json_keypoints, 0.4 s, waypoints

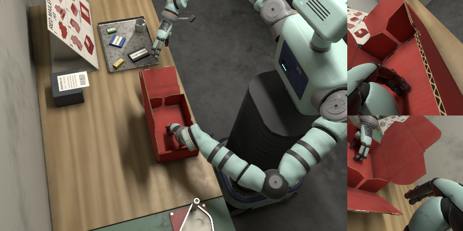R 516 -273 157, 17 17 -97, 67 70 23, 81, tips 13 -10 103, 17 87 105, 4 86 106. L 539 48 14, 2 -1 -100, -30 95 -1, 49, tips 12 -7 103, 18 -68 105, 3 -69 105. Base. Camera 798 652 1216, -20 -50 -85, -96 28 6
{"right": {"points": [496.1, -293.3, 274.1, 482.4, -308.8, 145.7, 549.9, -238.1, 169.3], "thumb": [13.1, -10.0, 103.4], "index": [17.3, 87.0, 104.9], "middle": [3.6, 86.1, 105.8]}, "left": {"points": [536.5, 48.2, 134.1, 528.4, 80.2, 13.7, 549.1, 14.9, 14.5], "thumb": [11.9, -7.3, 103.5], "index": [17.9, -67.9, 104.8], "middle": [3.4, -69.0, 104.7]}, "base": [0.0, 0.0, 0.000]}

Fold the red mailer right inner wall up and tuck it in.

{"right": {"points": [503.9, -316.3, 236.4, 504.7, -315.5, 110.4, 548.2, -256.6, 134.6], "thumb": [13.0, 6.6, 104.3], "index": [17.6, 75.0, 104.9], "middle": [3.6, 72.5, 105.2]}, "left": {"points": [537.1, 49.4, 118.6, 529.0, 81.0, -1.6, 549.2, 17.2, -1.1], "thumb": [12.4, -10.1, 103.9], "index": [17.7, -70.0, 105.3], "middle": [3.5, -69.2, 104.9]}, "base": [-0.1, 0.1, 0.000]}
